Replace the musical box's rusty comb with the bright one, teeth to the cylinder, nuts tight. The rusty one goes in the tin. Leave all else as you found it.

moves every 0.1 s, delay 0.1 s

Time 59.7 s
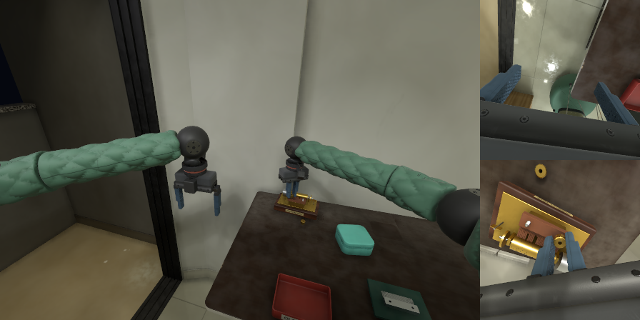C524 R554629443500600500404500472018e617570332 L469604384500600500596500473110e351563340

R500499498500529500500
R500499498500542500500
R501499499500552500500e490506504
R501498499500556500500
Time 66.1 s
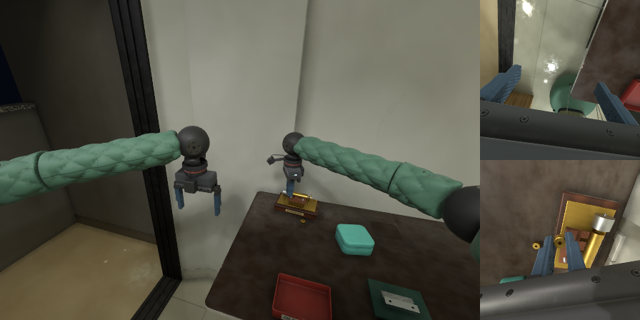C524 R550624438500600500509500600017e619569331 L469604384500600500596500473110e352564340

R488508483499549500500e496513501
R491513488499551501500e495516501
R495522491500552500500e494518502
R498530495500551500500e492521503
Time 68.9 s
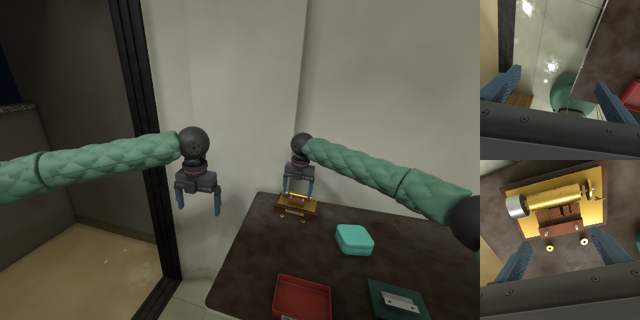C524 R559625440500600500592500460088e622572330 L469604384500600500596500473110e351564340

hold
hold
R500509499e490506505
R500519499e491511503
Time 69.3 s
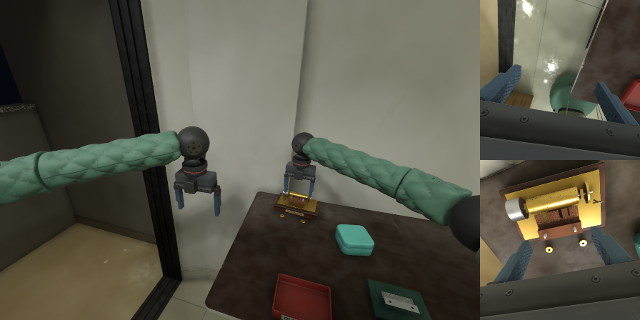C524 R560625441500600500592500460088e622572330 L469604384500600500596500473110e351564340

R500520498e492513502
R501514498
R501507498
hold
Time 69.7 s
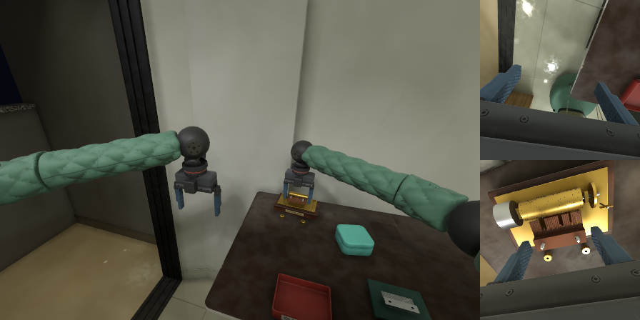C524 R560633440500600500592500460088e622575329 L469604384500600500596500473110e351564340

R500498499
hold
R500498499500500500460
R501499499500500500460
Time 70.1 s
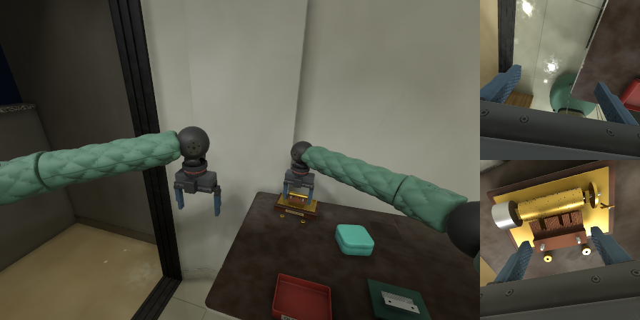C524 R560633441500600500592500460088e622576330 L469604384500600500596500473110e351564340

R501499499500500500460
R501499498500500500490
R500497498500500500490
R500491499500500500490
R500483499
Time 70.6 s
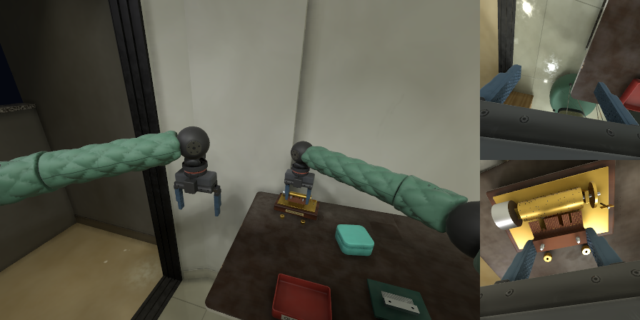C524 R559633440500600500592500460073e622576329 L469604384500600500596500473110e351564340

R501477498
R501474497
R499471492
R497472484e503490499
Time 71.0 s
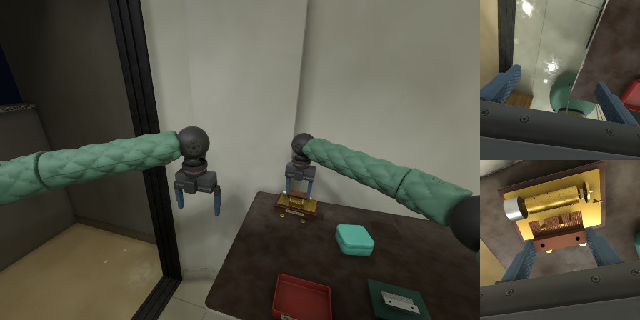C524 R559624440500600500592500460073e622572330 L469604384500600500596500473110e351564340

R496479472e512493494
R493486462e518501489
R492492454500499501500e522506486
R490497448e523507485
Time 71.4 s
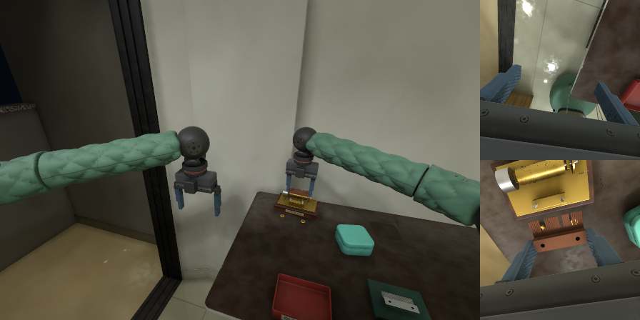C524 R557617427500600500592500460073e630569325 L469604384500600500596500473110e351564340

R489500444499499500500e523506484
R489500443499498500500e520508485
R489497443e519507485
R489498442e517506486
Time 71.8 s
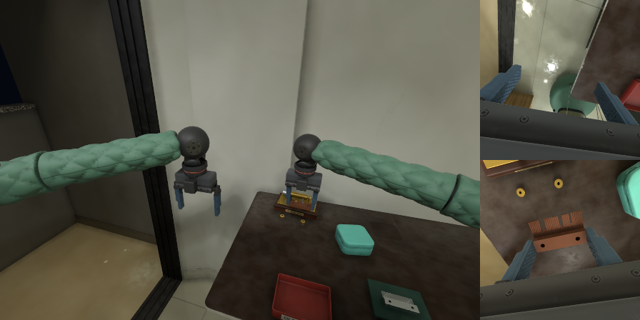C524 R552617404500600501593500462073e642570317 L469605384500600500596500473110e351564340

R489501442499498500500e515507487
R489499444e515504487
R489499443499498500500
R489499443
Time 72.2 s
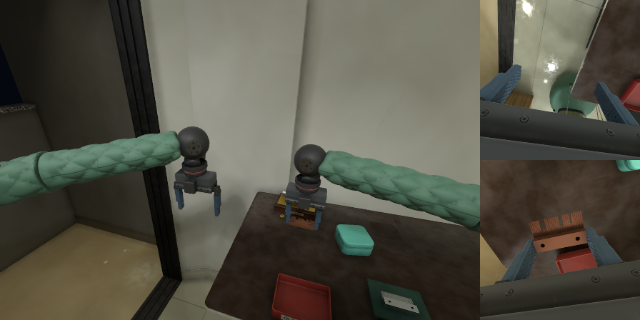C524 R548616380500600501593500464073e651570310 L469604384500600500596500473110e351563341

R489499445499498501500
R490501445
R490505450500499500500e506506493
R491511454500498500500e504508494
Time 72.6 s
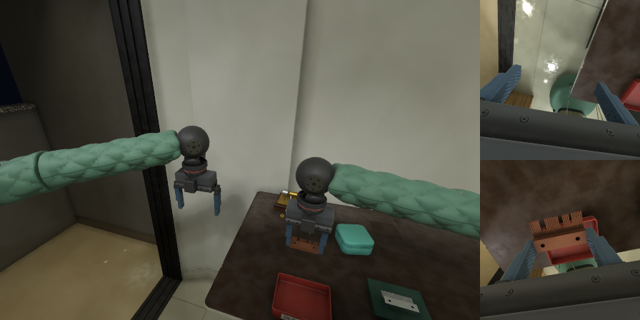C524 R543616357500600500594500467073e657572305 L469604384500600500596500473110e351564341

R492518459e504513494
R493524465e503517495
R495525472499499500500
R497523479
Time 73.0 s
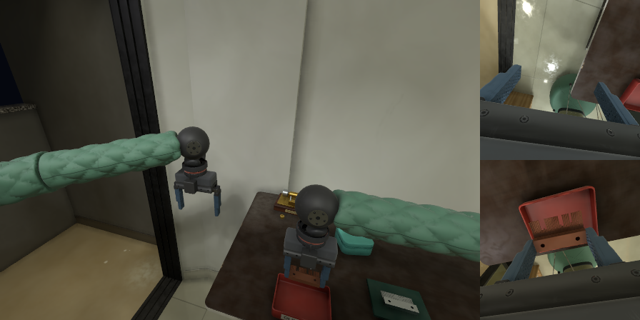C524 R540626341500600500595500468073e659576302 L469604385500600500596500473110e351564341

R498514487
hold
hold
hold
R501511502
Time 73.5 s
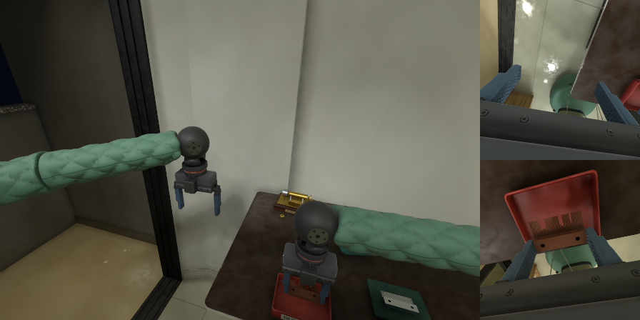C524 R539631337500600499595500469073e659581301 L469604385500600500596500473110e351564341

R501523504
R501528503
R501526501
R500519499501499500500
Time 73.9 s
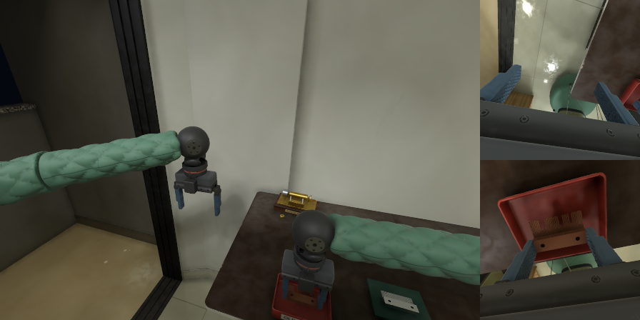C524 R539639338500600499595500469073e659586301 L469604385500600500596500473110e351564341

R500511499
hold
R501500499
hold
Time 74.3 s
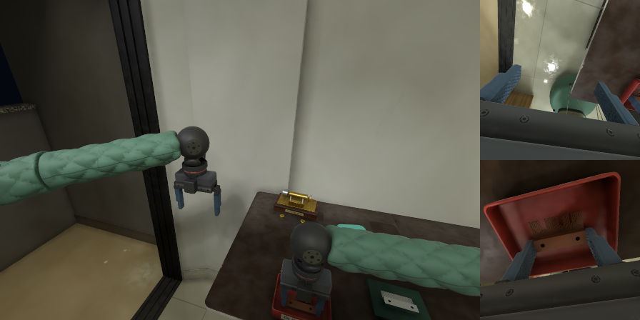C524 R539646338500600500595500470073e659589300 L469604385500600500596500473110e351564341

hold
R500499499500500500513
hold
hold
hold
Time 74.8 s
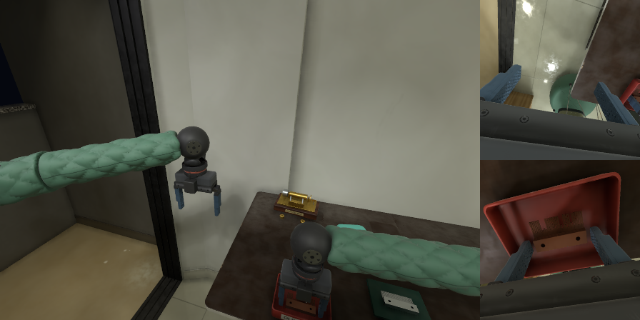C524 R539646338500600500595500470086e659589300 L469604385500600500596500473110e351564341

R501496499
R501483499e501491502
R500468499e501483504
R500456499e501476505
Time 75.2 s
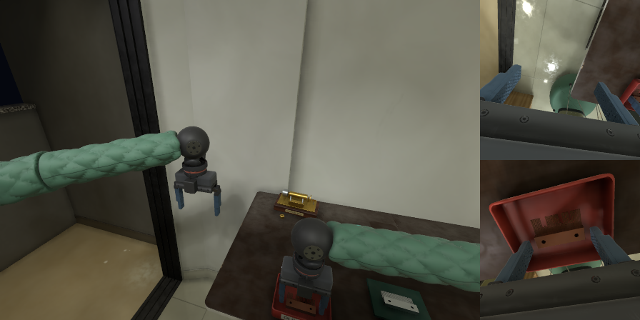C524 R539641338500600500595500470086e659587300 L469604385500600500596500473110e351564341

R501450498
R504452499
R509461499
R520474499500501500500
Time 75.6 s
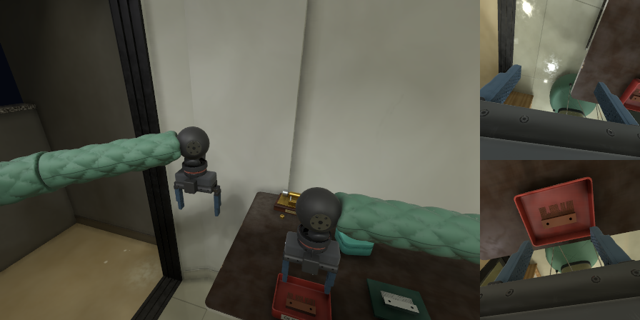C524 R540622338500600500595500470086e660576302 L469604385500600500596500473110e351564341

R532485498
R544494497
R550498498
R554499498e530498455
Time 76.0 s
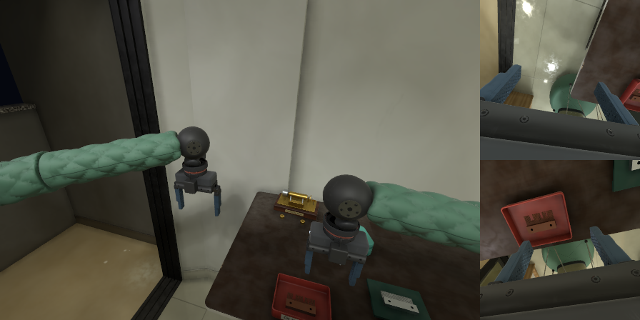C524 R556616338500600500595500469086e669573291 L469604385500600500596500473110e351564341

R553499498e529496454
R554499498
R554499498
R555499498500501500500
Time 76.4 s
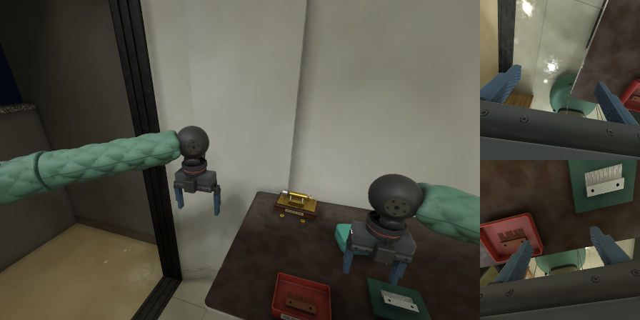C524 R579616338500600500595500469086e682571271 L468604385500600500596500473110e351564341

R552500498
R543503498
R533509498e507501477
R520523499e504506486
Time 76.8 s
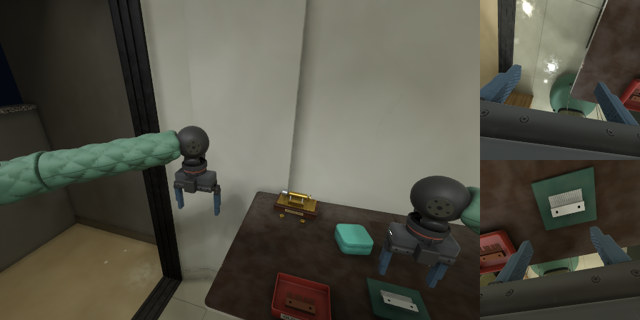C523 R599617338499600500595500468086e689571252 L468604385500600500596500473110e351564342

R511534500e500512495
R504536499
R501531499
R500518499
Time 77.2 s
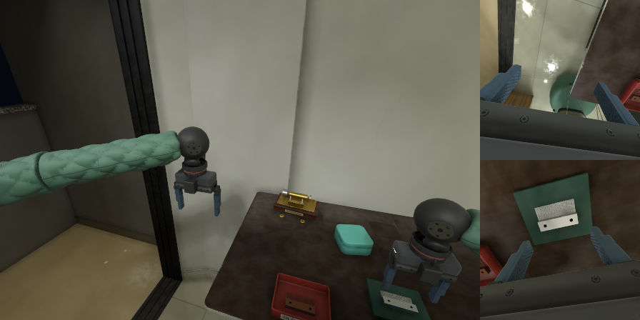C523 R603632338500600500595500468086e690575247 L468604385500600500596500473110e351564341

hold
hold
R499498499
hold
hold
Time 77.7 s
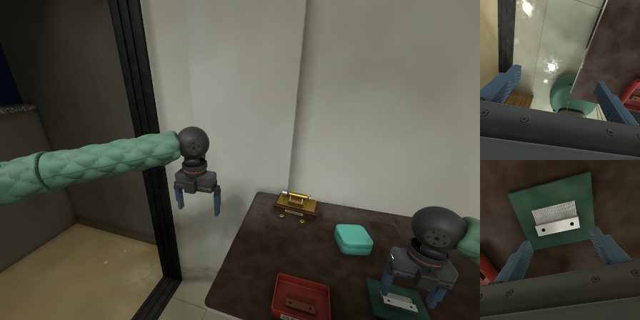C523 R603635338500600500595500468086e690577247 L468604385500600500596500473110e351564341

hold
R499499500
hold
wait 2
R501510502
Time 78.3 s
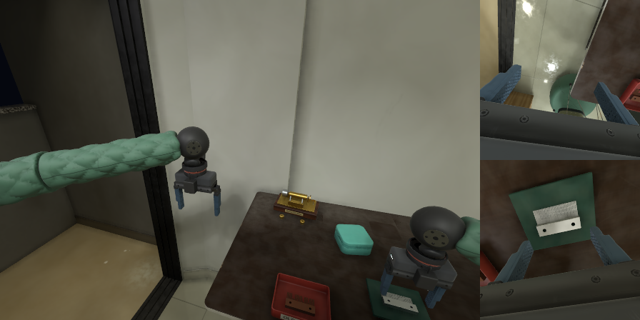C523 R603635338500600500595500468086e690577247 L468604385500600500596500473110e351564341

R501521505
R500523504
R500518501
R500509499
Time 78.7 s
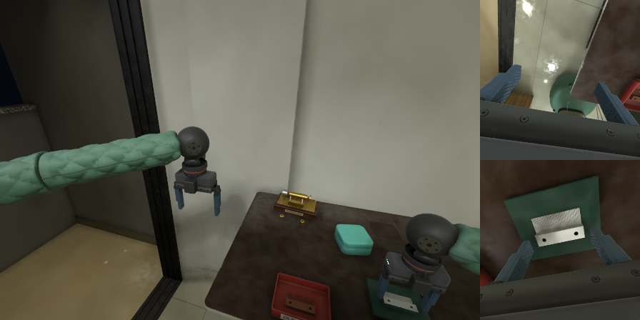C523 R603642340500600500595500468086e689580248 L468604385500600500596500473110e351564341

hold
hold
R500499499
R500499499500500500460
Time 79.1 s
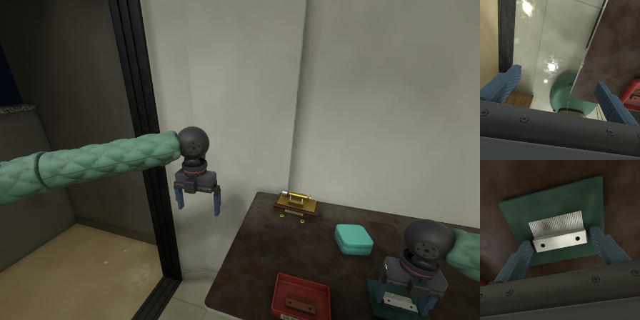C523 R603645340500600500595500468086e689581248 L468604385500600500596500473110e351564341

R500499499500500500460
R500499499500500500460
R500499499500500500490
R500496500500500500490
R500483500500500500490e500494504
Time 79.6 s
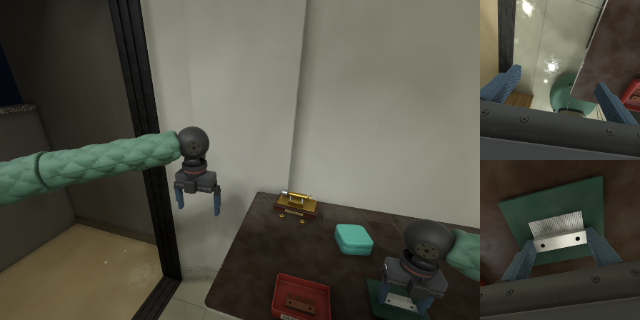C523 R603645340500600500595500468074e689581248 L468604385500600500596500473110e351564341

R499467500e501487504
R498458502e500485507
R497456505e497486513
R495461510500501500500
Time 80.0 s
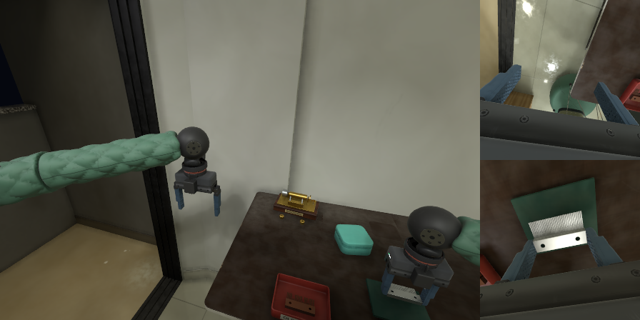C523 R603634340500600500595500468073e690576248 L468604385500600500596500473110e351564341

R493467515
R491474520500501500500
R489481524500501500500
R486488531500501500500
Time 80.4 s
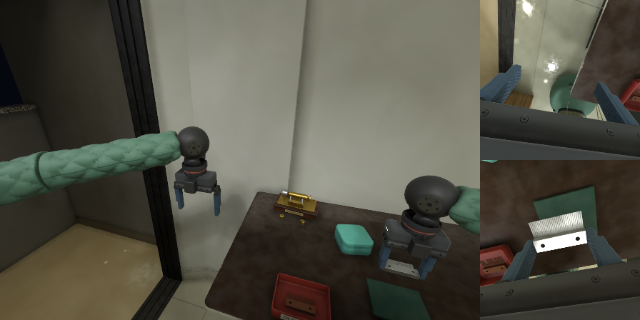C523 R600619347500600500594500467073e688572256 L468604385500600500596500473110e351564341

R483492538500501500500
R481496544501501500500e478499546
R479498549501501500500
R478498551501501500500
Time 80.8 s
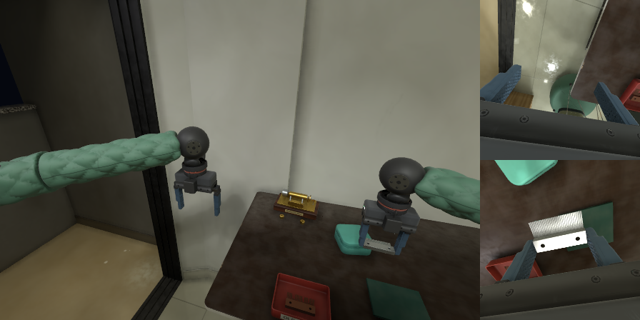C524 R593616363500600499594500465073e680571272 L468604385500600500596500473110e351564341

R477498551501501500500
R478498551501501500500
R478499551501501500500e464500547
R478499551501501500500e464499543
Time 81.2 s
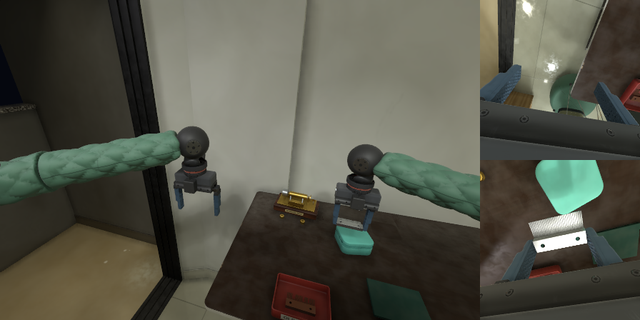C524 R583616385500600499593500464073e668571292 L468604384500600500596500473110e351564341

R479498551501502500500e461501542
R479498551e458500542
R479499550e456499541
R479499551501501500500
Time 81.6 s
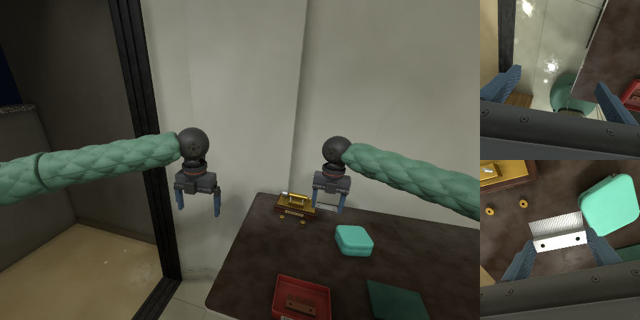C524 R574617407500600499593500462073e653571309 L468605384500600500596500473110e351564341

R479499551
R480506547501501500500
R482513542
R486517534501501499500
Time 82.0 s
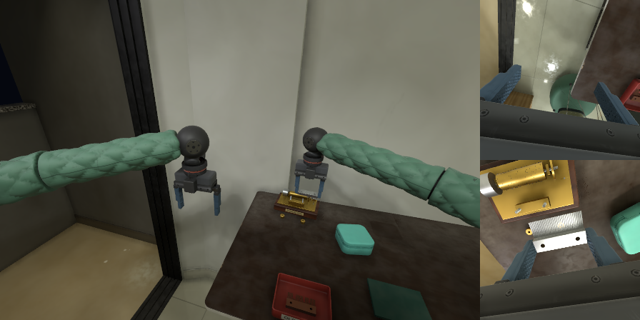C524 R564617429499600499592500461073e634569323 L469604384500600500596500473110e351563340

R490518526
R496511513
R500503503
Re492502503
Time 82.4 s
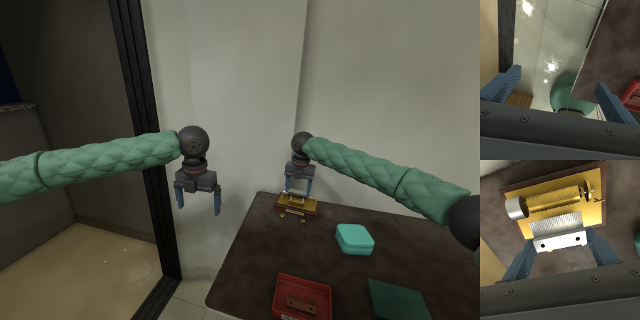C524 R559624440500600499592499460073e622572330 L469604384500600500596500473110e352563340

R501498498
hold
R501502499
R501503499
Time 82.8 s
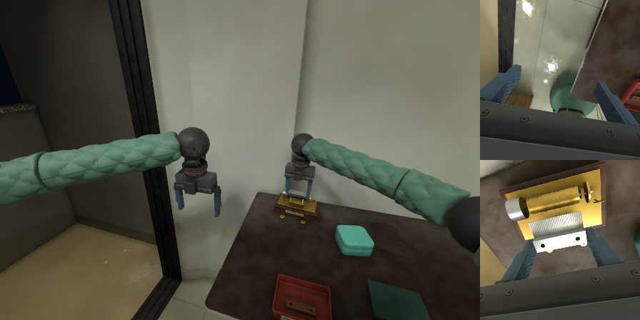C524 R559626441500600500592500460073e622573330 L469605384500600500596500473110e351564341

R501504499
R501503499
R501503498
R500504498
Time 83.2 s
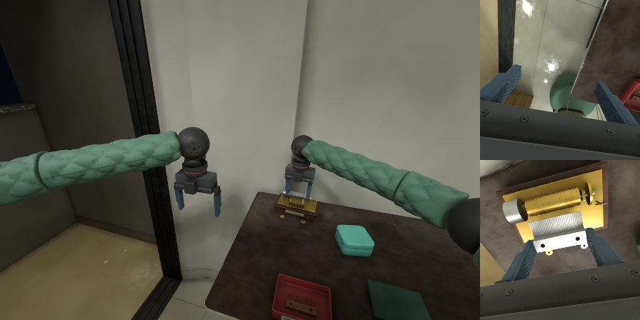C524 R560628441500600500592499460073e622574330 L469605384500600500596500473110e351564340

R500504499
R500504499
R500504498
R501504498
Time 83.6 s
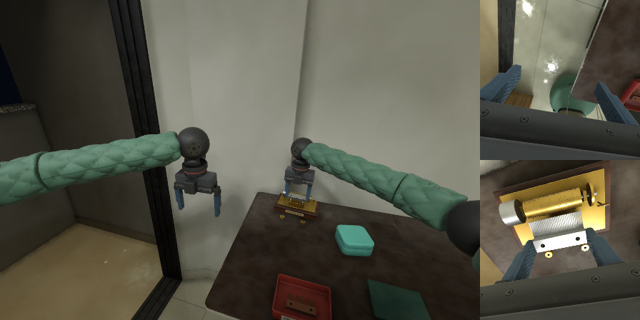C524 R559630441500600500592499460073e621575330 L469605384500600500596500473110e351564340

R501503499
R501503499
R500503499e491503504
R500503499e491503504
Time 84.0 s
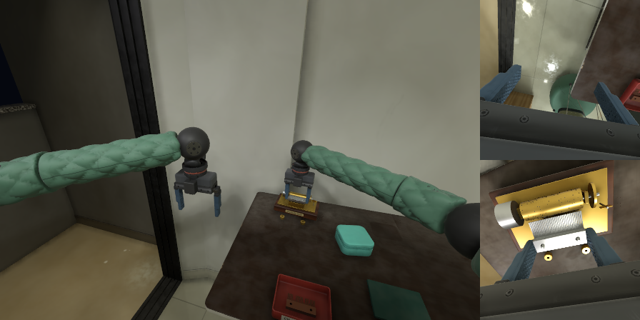C524 R560633441500600500592500460073e621577330 L469605384500600500596500473110e351564340

Re491502504
hold
hold
R501500498500501500511
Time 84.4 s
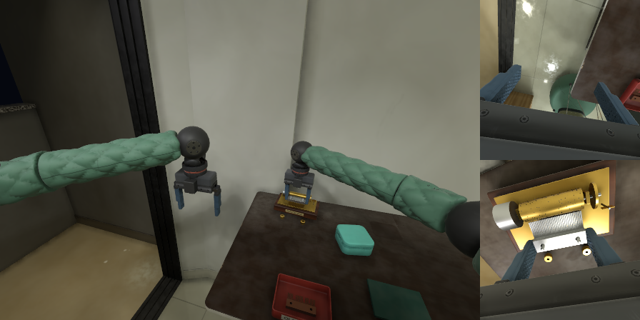C524 R559633441500600500592500460073e621576330 L469604384500600500596500473110e351564341

hold
R501500499500500500500
R500499499
R500497498
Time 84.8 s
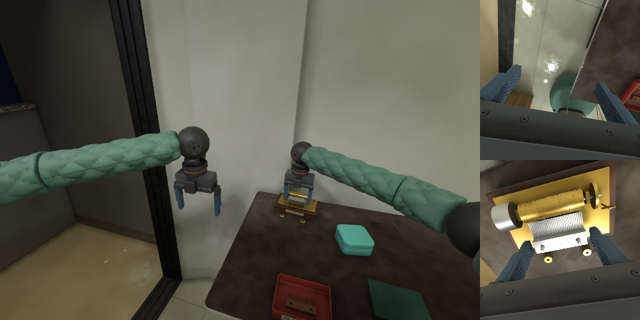C524 R560634441500600500591500459084e622576330 L469604384500600500596500473110e351564340

R501488496
R502478494
R503478485
R505485474
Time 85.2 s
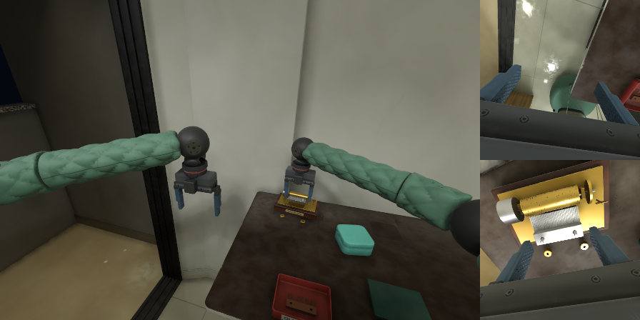C524 R560628439500600500591500460084e623574329 L469604384500600500596500473110e351563340

R506493466
R506499464e522506486
R504511470e515509490
R502522480e507516493
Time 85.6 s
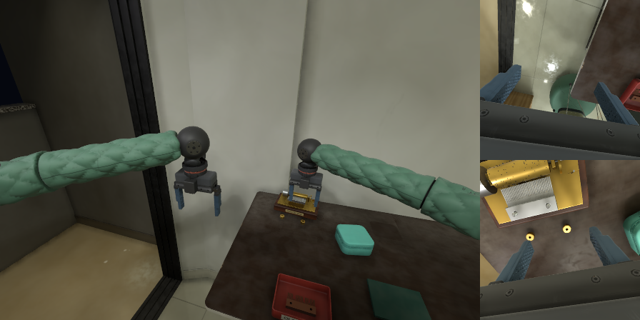C524 R562627425500600500591500460084e634574323 L469604384500600500596500473110e351563341

R501529489e500520497
R502528496e495518501
R501519498e493511504
R500506499e494506503
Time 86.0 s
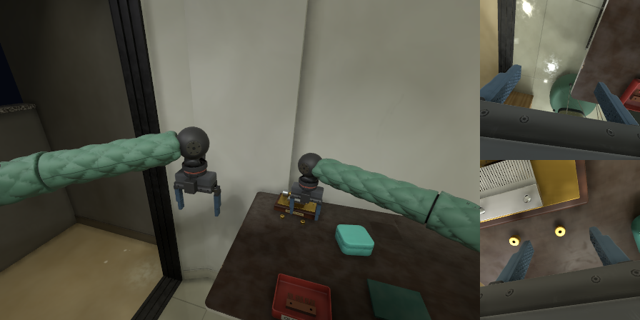C524 R562639422500600500591500459084e638580320 L469604384500600500596500473110e351563341

hold
hold
hold
hold
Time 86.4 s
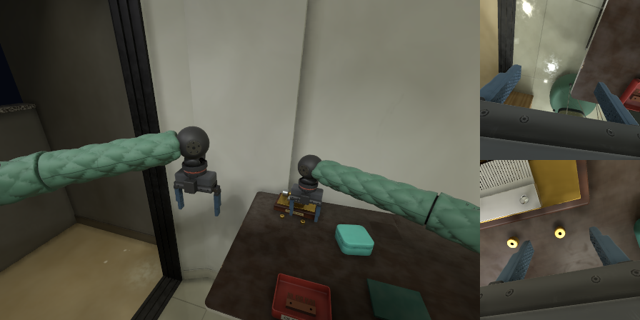C524 R562640422500600500591500459084e638581320 L469604384500600500596500473110e351564341

R501498499
hold
hold
R501498499
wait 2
R500507499500499500460
R500515499500499500460
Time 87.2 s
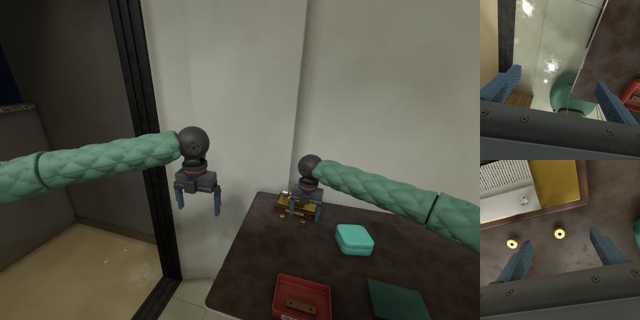C524 R563640422500600500591500460084e638580320 L469604384500600500596500473110e351564341

R501516499500500500460
R501512499500500500471
R501506499
hold
